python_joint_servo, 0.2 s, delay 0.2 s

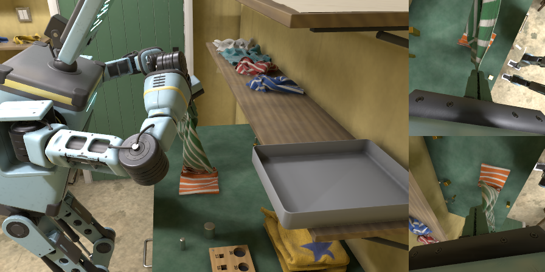R joints 111 31 -61 110 -94 93 146, 483 -67 1159, 30 35 -89, -87 -28 -40, 2. L joints 104 58 -68 130 -90 81 -7, 419 172 1063, 24 -35 -91, -96 -23 -17, 2. Torso joints 449. Base. Camera 419 -1055 1600, 9 88 -47, 99 -10 0
right.servo_j([1.942, 0.548, -1.065, 1.911, -1.632, 1.620, 2.553])
right.gripper.move(0.002)
left.servo_j([1.813, 1.005, -1.183, 2.268, -1.572, 1.407, -0.114])
left.gripper.move(0.002)
torso.move(0.449)
base.move(0.000, 0.000, 0.000)

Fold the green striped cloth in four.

right.servo_j([1.909, 0.665, -1.050, 2.041, -1.625, 1.640, 2.638])
right.gripper.move(0.001)
left.servo_j([1.874, 0.916, -1.220, 2.285, -1.616, 1.439, -0.159])
left.gripper.move(0.001)
